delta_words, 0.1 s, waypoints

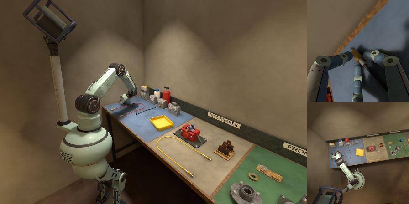R -364 661 1489, -64 65 40, 55 76 -35, 26, tips 0 -21 146, 18 10 147, -18 10 147. Base. Camera 1534, 0 41 91, 100 0 0

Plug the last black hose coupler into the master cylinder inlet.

R left 2 down 6 tipaway 0 close 1t500501500i500500500m500500500 B500500500
